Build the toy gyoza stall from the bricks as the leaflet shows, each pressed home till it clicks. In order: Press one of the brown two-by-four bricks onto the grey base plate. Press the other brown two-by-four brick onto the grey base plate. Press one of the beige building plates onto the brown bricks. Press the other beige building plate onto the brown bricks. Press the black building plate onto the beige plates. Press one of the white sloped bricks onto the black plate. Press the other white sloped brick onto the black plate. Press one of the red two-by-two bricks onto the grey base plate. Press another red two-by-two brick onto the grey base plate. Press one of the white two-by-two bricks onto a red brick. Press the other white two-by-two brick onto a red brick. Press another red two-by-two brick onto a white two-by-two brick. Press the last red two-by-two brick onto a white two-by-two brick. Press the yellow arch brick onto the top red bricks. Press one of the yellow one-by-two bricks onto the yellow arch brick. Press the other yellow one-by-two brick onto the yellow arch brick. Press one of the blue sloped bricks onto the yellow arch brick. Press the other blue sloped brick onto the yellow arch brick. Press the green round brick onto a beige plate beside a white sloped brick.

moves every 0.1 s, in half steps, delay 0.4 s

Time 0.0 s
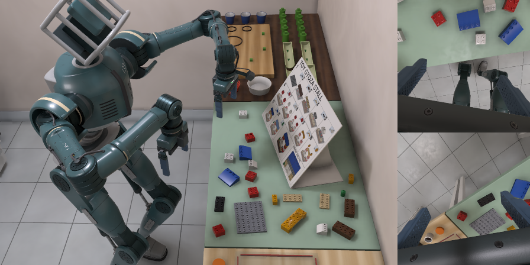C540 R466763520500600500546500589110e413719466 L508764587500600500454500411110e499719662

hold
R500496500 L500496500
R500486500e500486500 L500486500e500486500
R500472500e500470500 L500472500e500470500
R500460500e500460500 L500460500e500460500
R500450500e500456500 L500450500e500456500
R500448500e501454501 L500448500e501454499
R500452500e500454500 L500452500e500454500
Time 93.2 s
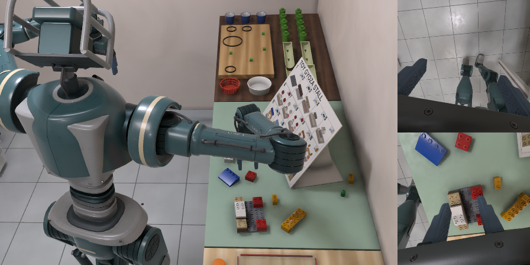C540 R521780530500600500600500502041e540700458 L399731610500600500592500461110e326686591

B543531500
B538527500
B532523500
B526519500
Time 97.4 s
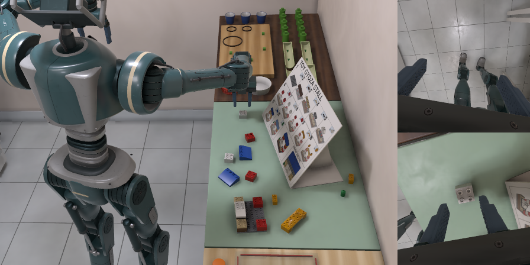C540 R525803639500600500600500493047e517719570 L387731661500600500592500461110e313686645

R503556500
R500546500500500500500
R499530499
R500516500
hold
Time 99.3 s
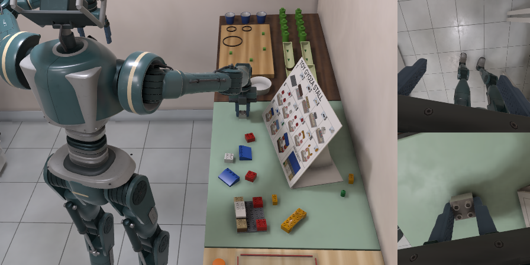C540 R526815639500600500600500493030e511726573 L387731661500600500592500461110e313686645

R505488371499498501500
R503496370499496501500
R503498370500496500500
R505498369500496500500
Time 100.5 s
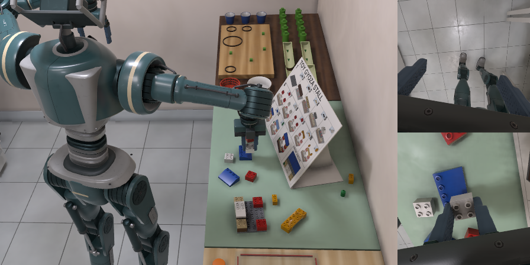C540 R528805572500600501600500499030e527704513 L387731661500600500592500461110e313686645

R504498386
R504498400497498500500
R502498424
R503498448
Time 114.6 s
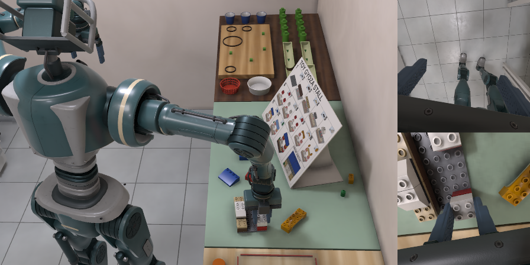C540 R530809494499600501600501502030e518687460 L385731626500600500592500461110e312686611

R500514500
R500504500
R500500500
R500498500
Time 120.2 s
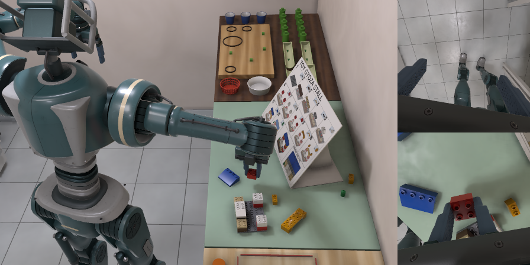C540 R527802538500600500596500472030e525703476 L385731627500600500592500461110e312686611

hold
hold
R500500500
R500502500
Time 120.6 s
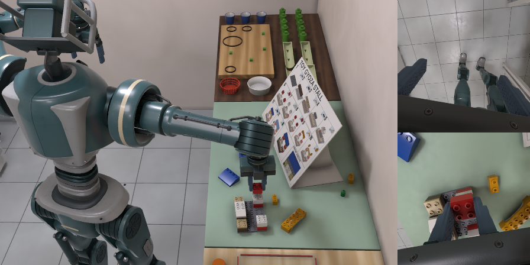C540 R529799520500600500600500502030e521693465 L385731626500600500592500461110e312686611

R501510499
R501520499
R501518499501500501500
R501512501
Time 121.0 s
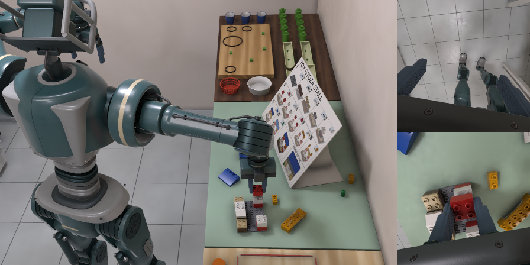C540 R529799518500600500600500503030e521692464 L385731626500600500592500461110e312686611

R500508500
R499506499
hold
hold
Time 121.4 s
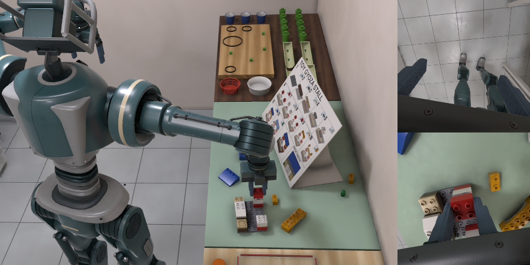C540 R529803518500600501600500503030e521693466 L385731626500600500592500461110e312686611

R500500500
R499498499
hold
R501498499
R501502499
R500506500
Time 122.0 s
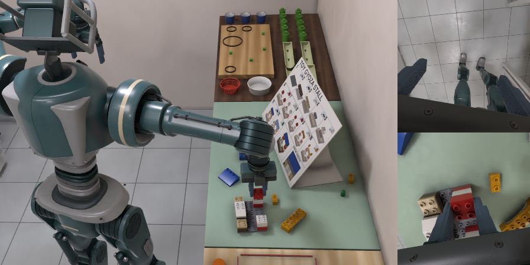C540 R529803518500600501600500503030e521694466 L385731626500600500592500461110e312686611

hold
hold
hold
hold
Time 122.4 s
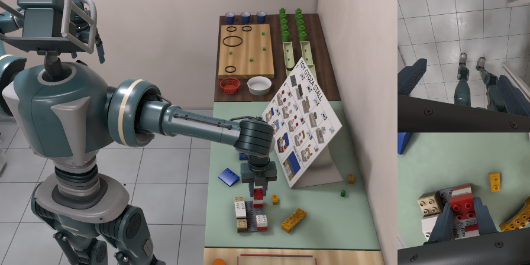C540 R529804518499600501600500503030e521694466 L385731626500600500592500461110e312686611

R500506500
R500512500
R500522500
R500526500
R500526500
R500524500
R500516500
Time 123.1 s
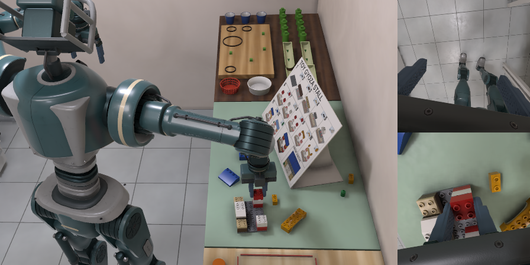C540 R529804518500600501600500503030e522694466 L385731626500600500592500461110e312686611

R500506500
R500502500
R500498500
hold
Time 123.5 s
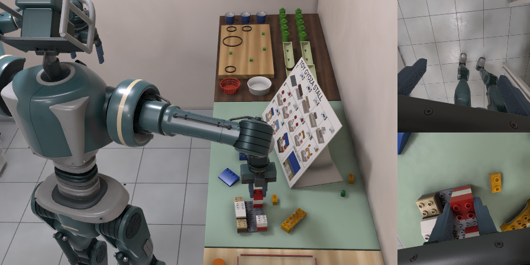C540 R529804518500600501600500503030e522695467 L385731626500600500592499461110e312686611

hold
hold
R500500500499500501517
hold
hold
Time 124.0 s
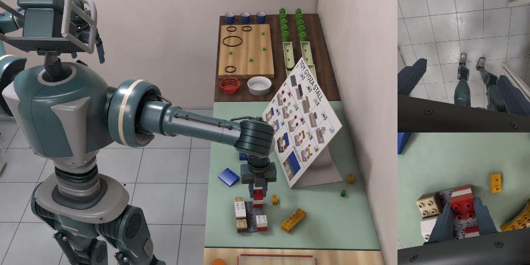C540 R529804518500600501600500503030e522694466 L385731626500600500592500461110e312686611

hold
hold
hold
R500482500500502500500
R500446503500506500500
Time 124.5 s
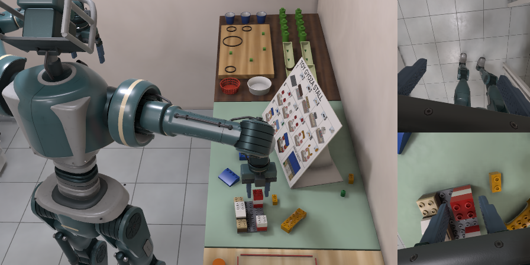C540 R529804518499600500600501503047e522694466 L385731626500600500592500461110e312686611

R499422525500518500500
R498420559500532500500
R499444595500544500500
R500486619500554500500
R499516630500560500500
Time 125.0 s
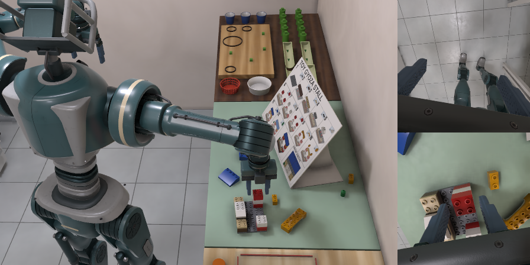C540 R529799518499600500600501501047e521691464 L385731626500600500592500461110e312686611

R499528630500564500500e523574605
R498532629500566500500e513564615
R498532629501566499500
R500534627500564497500
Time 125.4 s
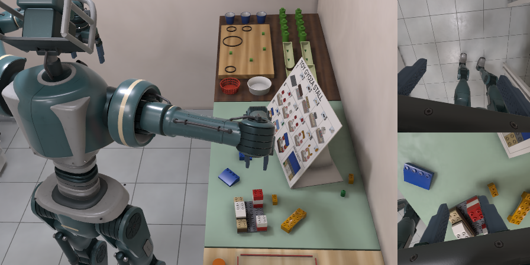C540 R529787537499600500595501469047e523697470 L385731626500600500592500461110e312686611

R500534627499562499500
R500530622500554500500
R499528609501542499500
R499524589501528499500
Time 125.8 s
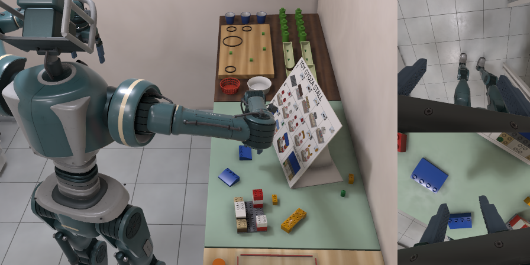C540 R529794566499600500569501428047e526712495 L385731626500600500592500461110e312686611

R501518565501516499500
R502512540501508499500
R501506516501504499500
R503502503
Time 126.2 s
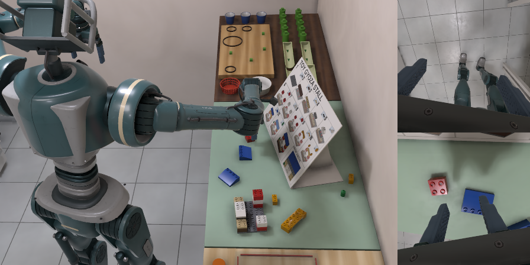C540 R529800592499600499535500406047e520722522 L385731627500600500592500461110e312686611

hold
hold
hold
R503524500
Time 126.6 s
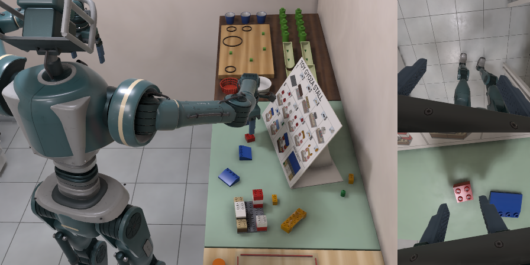C540 R529803602500600500527500404047e514725533 L385731627500600500592500461110e312686611

R504546502
R503552500
R500544500
R500530500
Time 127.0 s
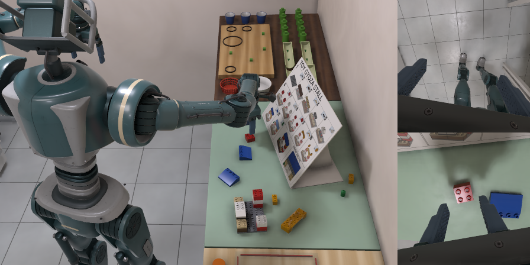C540 R530804602500600500527500404047e514725532 L385731626500600500592500461110e312686611

R500516500
R500506500
hold
hold
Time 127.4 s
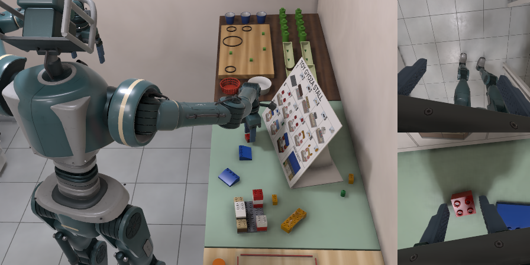C540 R530814602500600500527500404047e509729536 L385731626500600500592500461110e312686611

R500500500500500500460
R500500500500500500460
R500500500500500500460
R500500500500500500464
hold
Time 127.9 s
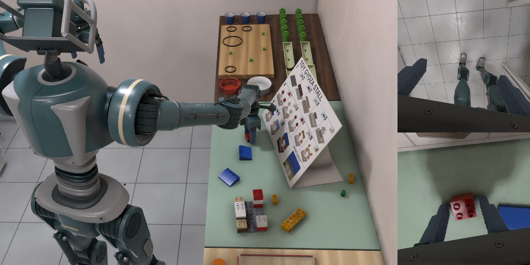C540 R530815602500600500527500404047e508730537 L385731626500600500592500461110e312686611

hold
R500494497
R500470486500496500500
R502446465500492500500
